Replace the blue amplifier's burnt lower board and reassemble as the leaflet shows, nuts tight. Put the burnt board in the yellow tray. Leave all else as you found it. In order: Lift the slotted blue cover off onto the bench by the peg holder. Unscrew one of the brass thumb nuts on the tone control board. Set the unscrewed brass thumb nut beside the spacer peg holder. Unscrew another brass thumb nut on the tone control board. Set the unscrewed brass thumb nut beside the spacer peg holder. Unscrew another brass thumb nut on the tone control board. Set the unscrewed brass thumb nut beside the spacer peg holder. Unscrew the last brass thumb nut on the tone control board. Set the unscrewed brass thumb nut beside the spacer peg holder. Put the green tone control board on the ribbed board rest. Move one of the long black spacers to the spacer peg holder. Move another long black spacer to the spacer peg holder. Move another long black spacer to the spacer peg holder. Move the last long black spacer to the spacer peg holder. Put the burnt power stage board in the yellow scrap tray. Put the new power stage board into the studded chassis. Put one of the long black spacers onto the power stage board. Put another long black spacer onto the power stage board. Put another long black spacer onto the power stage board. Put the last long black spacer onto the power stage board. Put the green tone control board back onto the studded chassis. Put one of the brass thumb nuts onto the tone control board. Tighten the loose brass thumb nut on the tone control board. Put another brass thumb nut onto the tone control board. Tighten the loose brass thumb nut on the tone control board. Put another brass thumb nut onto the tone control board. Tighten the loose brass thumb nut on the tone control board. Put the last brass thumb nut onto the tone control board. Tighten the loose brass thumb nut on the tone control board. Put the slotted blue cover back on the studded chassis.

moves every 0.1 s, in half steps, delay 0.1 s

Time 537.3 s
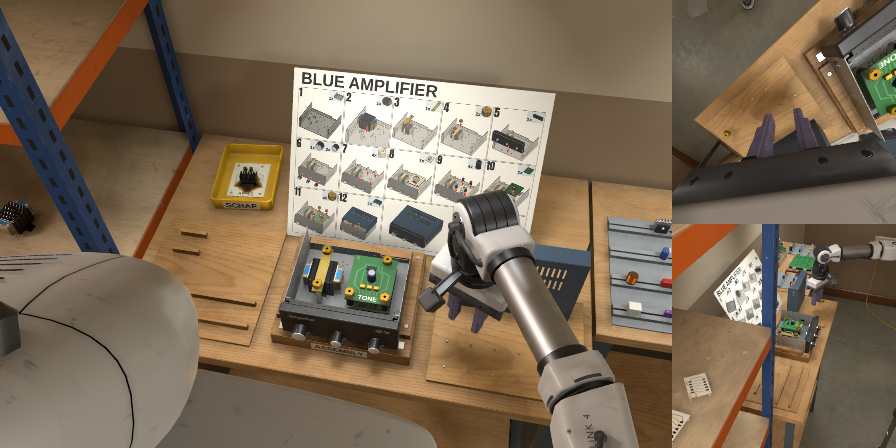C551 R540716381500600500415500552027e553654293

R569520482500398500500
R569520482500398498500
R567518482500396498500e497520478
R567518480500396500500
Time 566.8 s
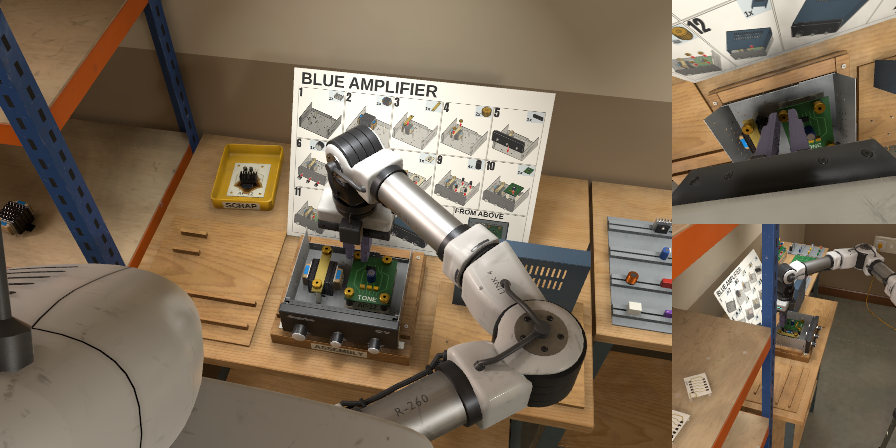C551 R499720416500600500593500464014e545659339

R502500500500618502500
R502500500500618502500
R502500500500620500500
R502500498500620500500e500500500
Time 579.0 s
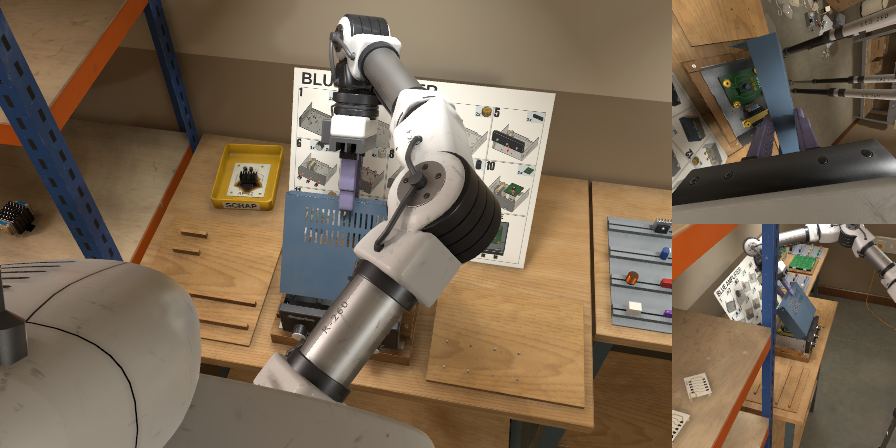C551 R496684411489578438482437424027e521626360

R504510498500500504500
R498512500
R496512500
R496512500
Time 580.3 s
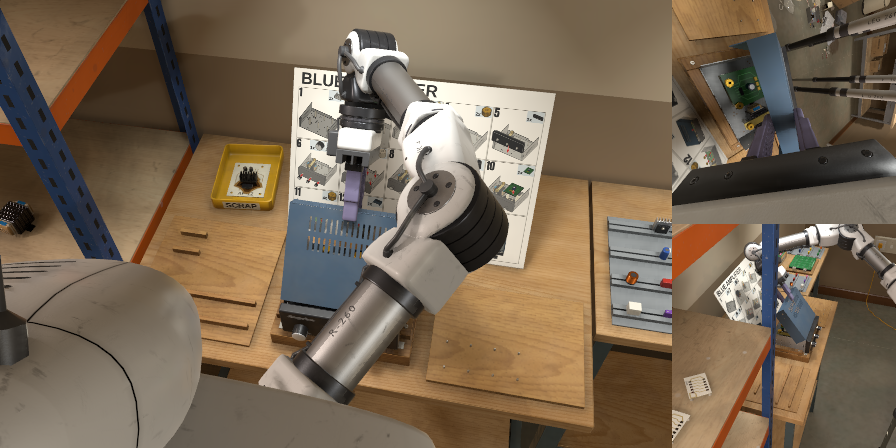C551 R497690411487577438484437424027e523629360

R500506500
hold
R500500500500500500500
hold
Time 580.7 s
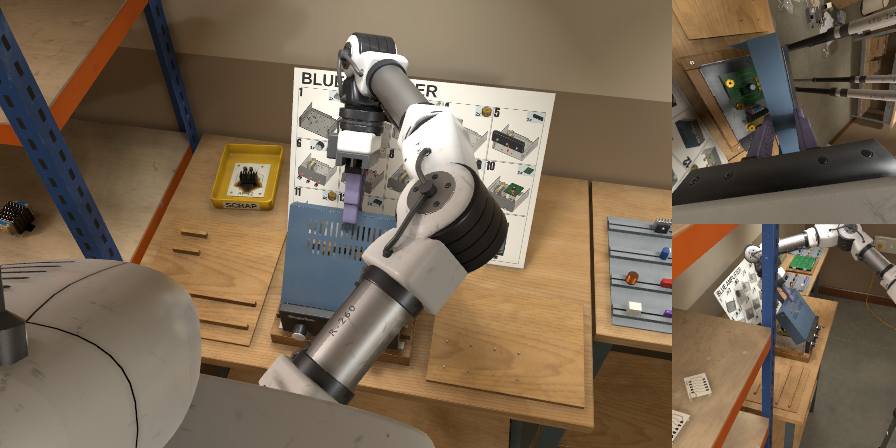C551 R497691411487577437484436425027e523630361

hold
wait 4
R500498496502500500500
R498498492
R498500492
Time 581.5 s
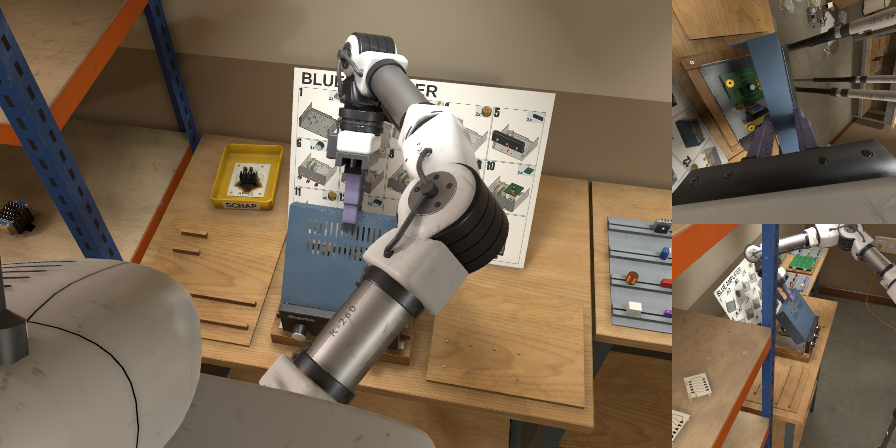C551 R497691411487578438484437424027e523630360

R500502492498500500510
R500502492500500500504
R500502492502500500513
hold
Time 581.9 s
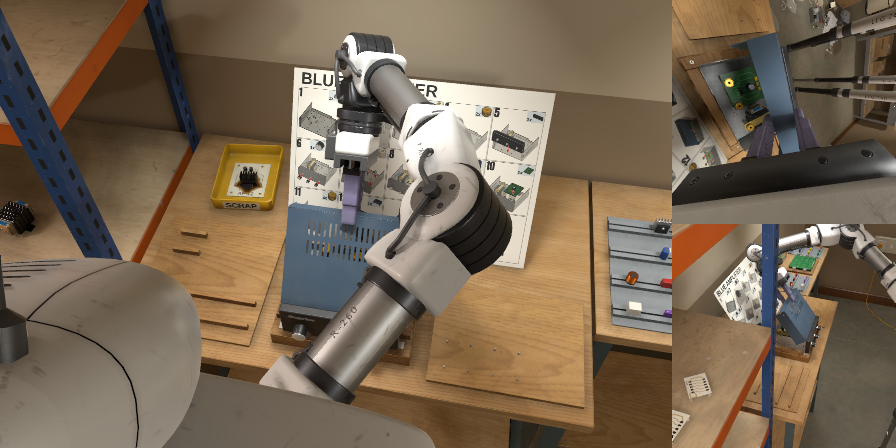C551 R496691410488579440484438423031e524629359

hold
R500500502
R500500502500500500511
R502504504
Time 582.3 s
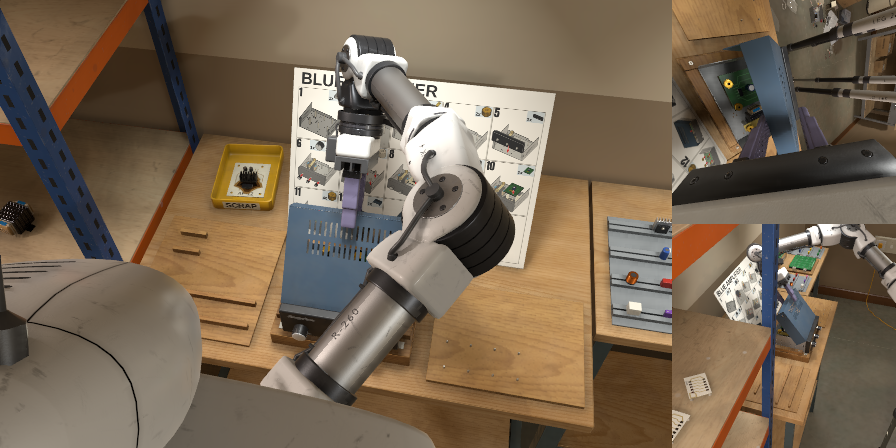C551 R497691410488579440484438423047e524629359

R502510508500500500513
R503520512
R503526514500500500513
R503532514
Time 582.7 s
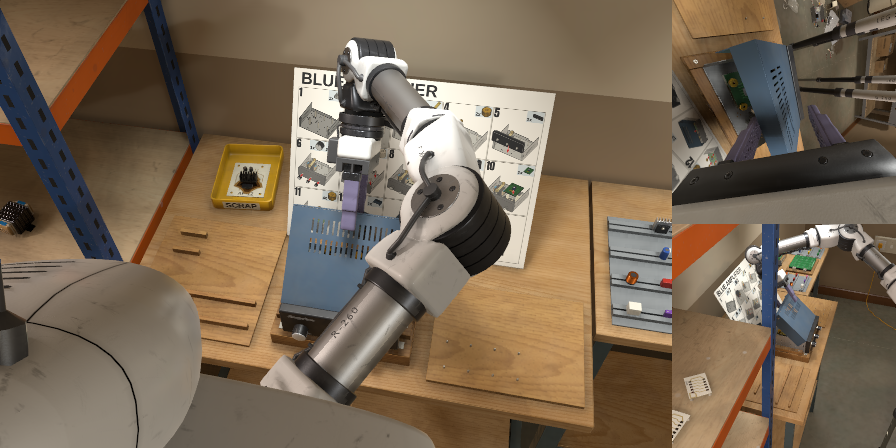C551 R497694412488579440484438423072e524631360

R501536512500500500512
R502540508
R502542504
R502544504
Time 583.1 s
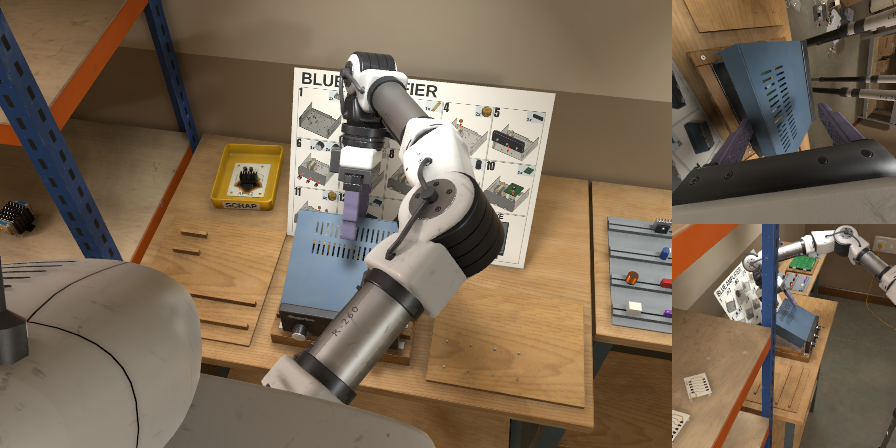C551 R498702414488579440484438423091e523636363

R500546504
R500542502
R500536500
R500528498e500508502
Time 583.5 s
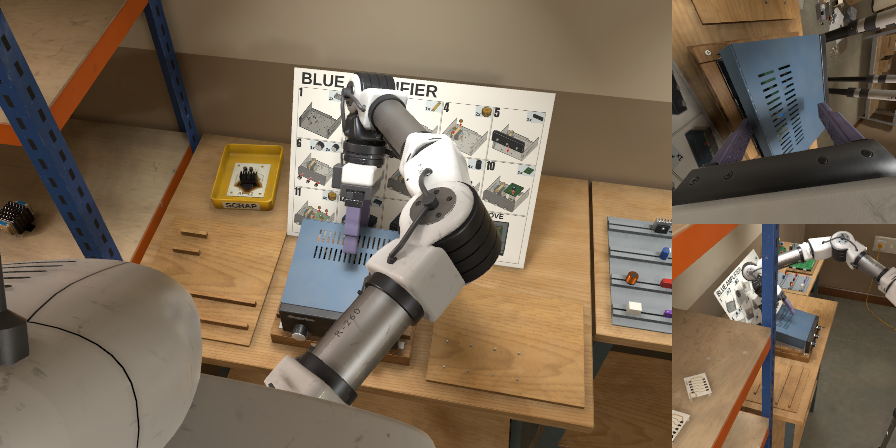C551 R498712415488579440484438423091e524641365

R500522498
R498514498
R500506500
R502496504
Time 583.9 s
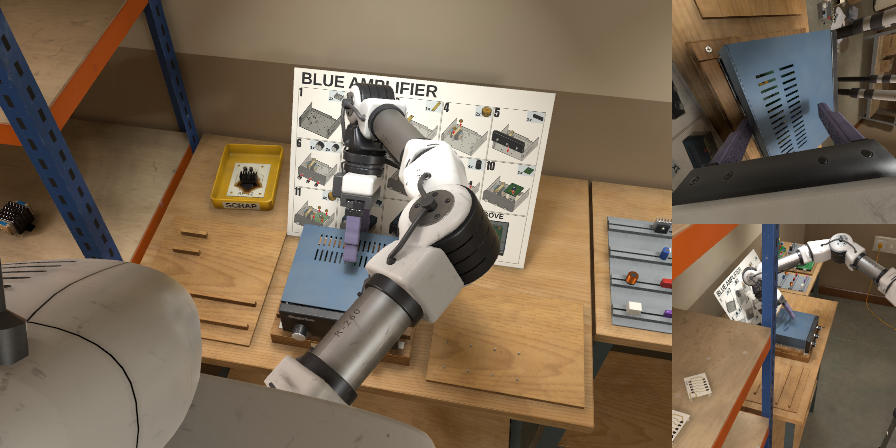C551 R498716415488579440484438423091e524643366

R502490508
R501484512
R503480514
R501486510
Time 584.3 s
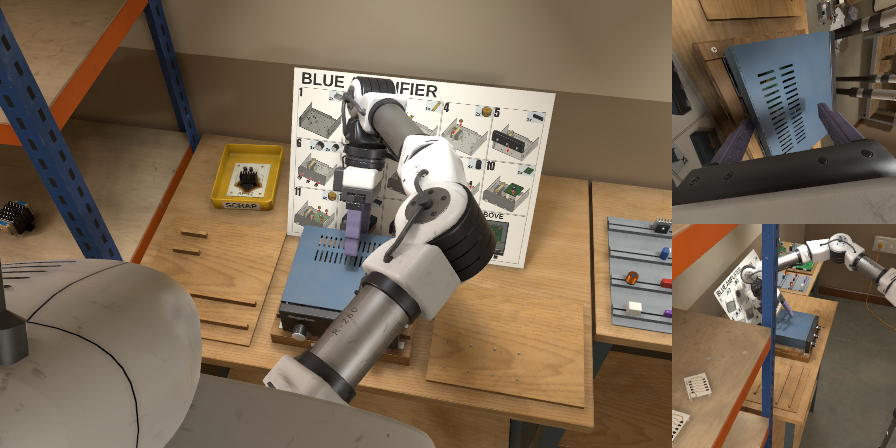C551 R498714417488579440484438423090e523643367

hold
hold
hold
R500518502510500499500
R498532504520500497500
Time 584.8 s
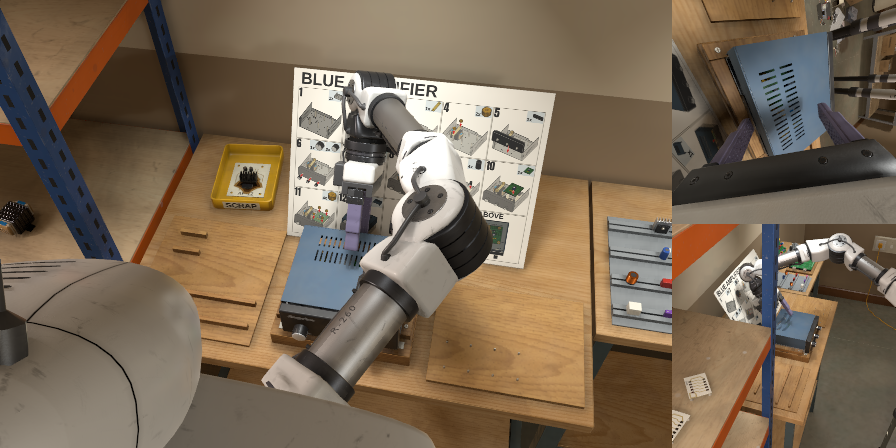C551 R498712417488579440484438423090e522643367

R498532504520500497500
R500524502514502497500
R500520500
R500514500502500500500
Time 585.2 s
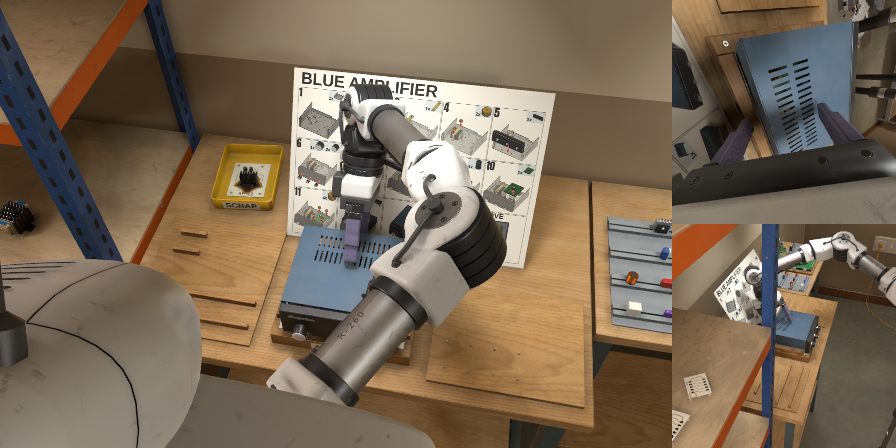C551 R498719418490586450482449416090e525642364

R500512500
R500512500
R500514500
R500518500
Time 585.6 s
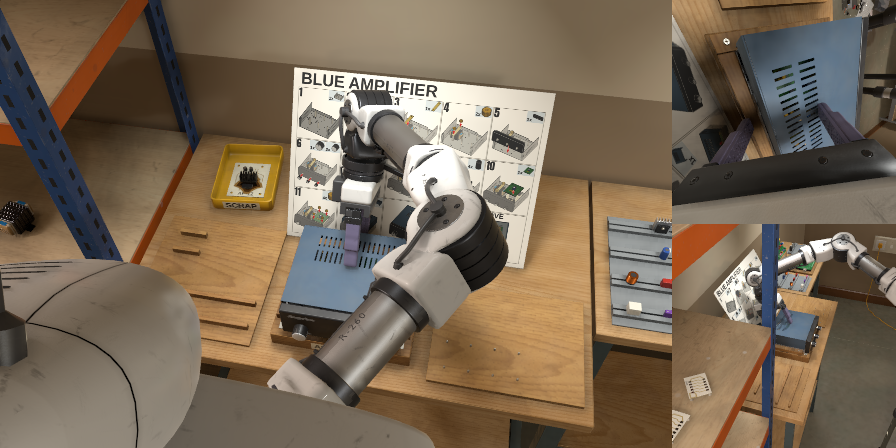C551 R498721418490586451482450415091e526643364

hold
hold
hold
R500498500
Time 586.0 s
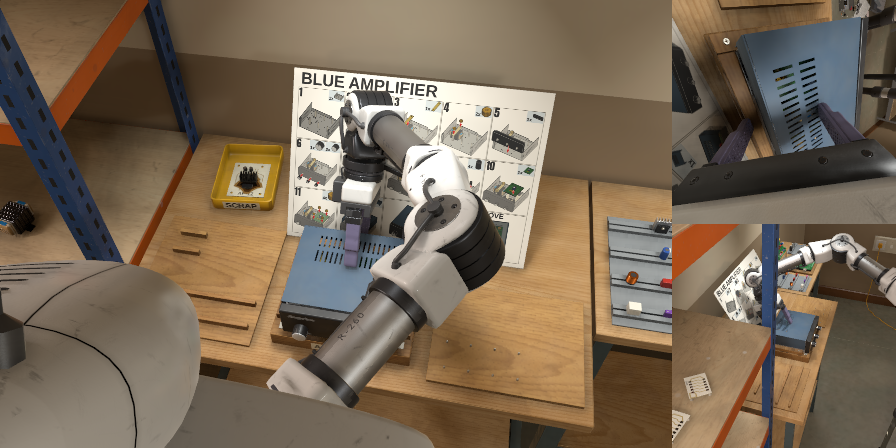C551 R498721418489585449482448416091e525644365

R500478500
R500456498506500498500
R500442496506500498500e501456482
R499440490510500499500
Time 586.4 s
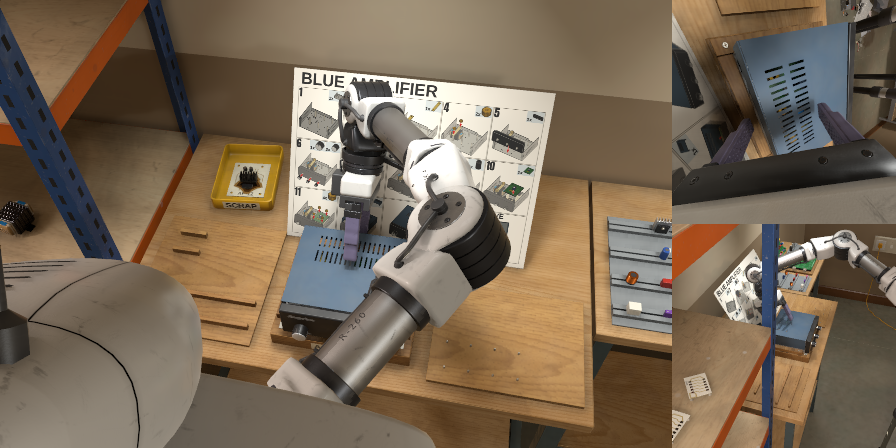C551 R498715418490587451482450415090e526641363

R495440482514500497500
R494440470520500495500e532454436
R492440462528500496500e546472420
R492444460530500496500e551488417
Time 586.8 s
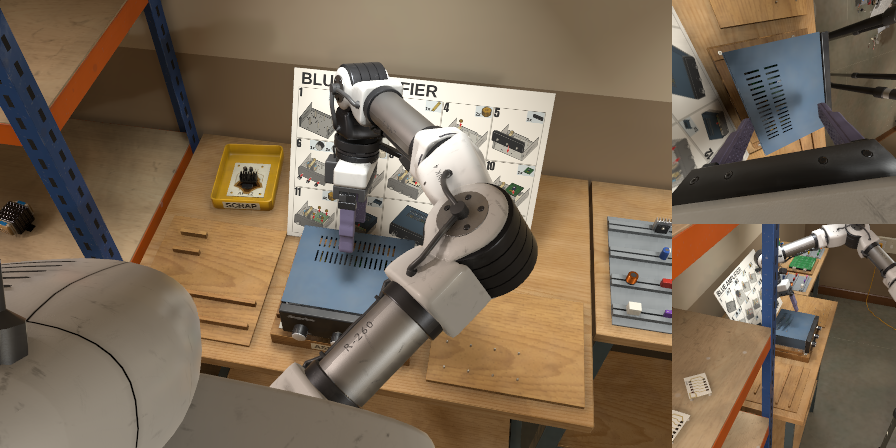C551 R497702413493593464481463409090e529630353

R492448462526500495500e544500426
R494460472520500495500e535512446
R497474482514500497500e524520467
R499488490e513516485
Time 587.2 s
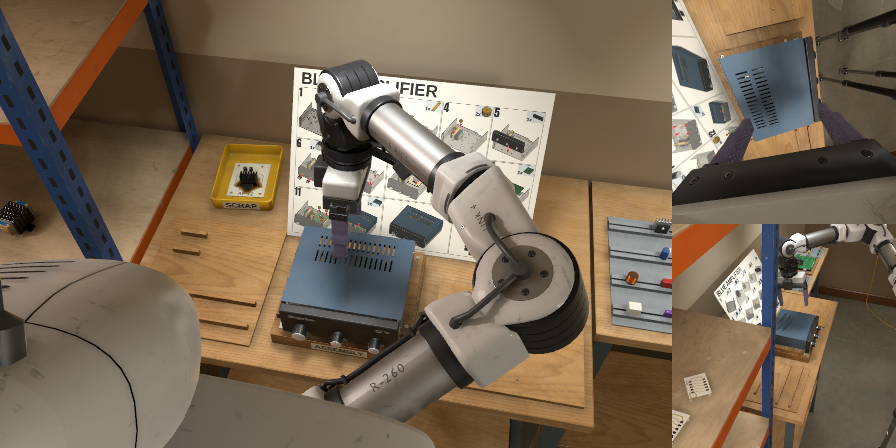C551 R495692406497598482480482404090e539629338

hold
hold
hold
hold
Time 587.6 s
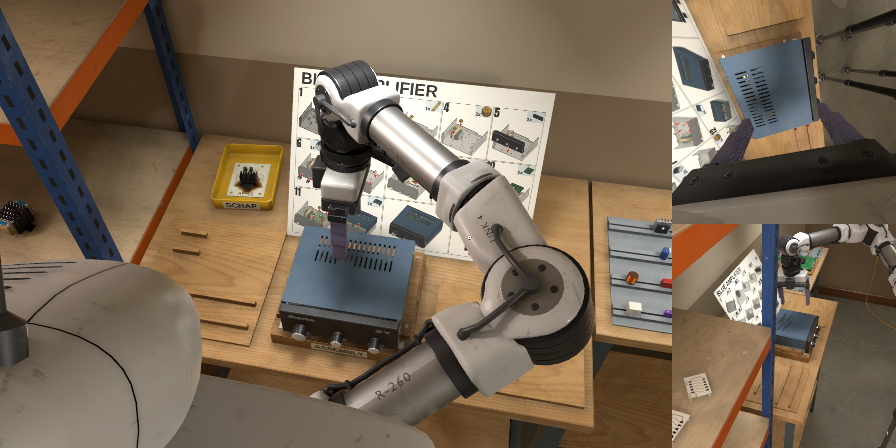C551 R495691405497599483480483404090e540631336

hold
hold
hold
hold
